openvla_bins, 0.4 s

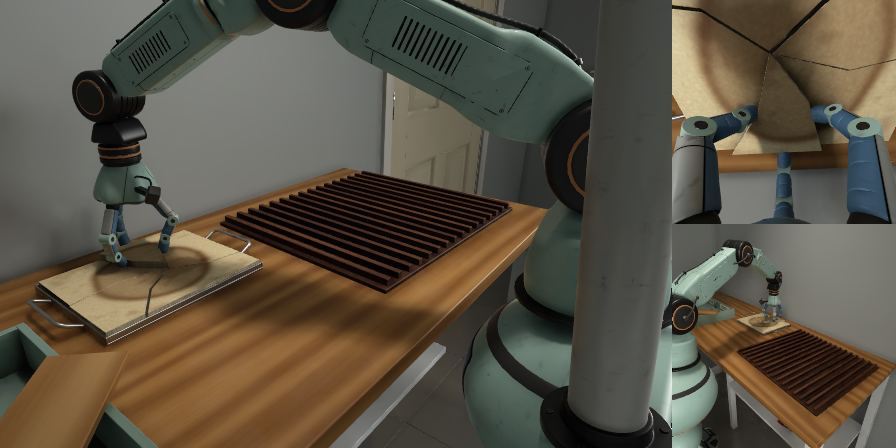R -335 42 778, 0 93 38, -95 11 -28, 64, tips 0 -40 146, 34 21 146, -35 20 146. Base. Camera 1261, -1 -93 -38

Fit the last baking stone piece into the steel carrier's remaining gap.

127 128 129 128 128 128 116 128 100 138 161 149 146 94 150 147 128 128 128
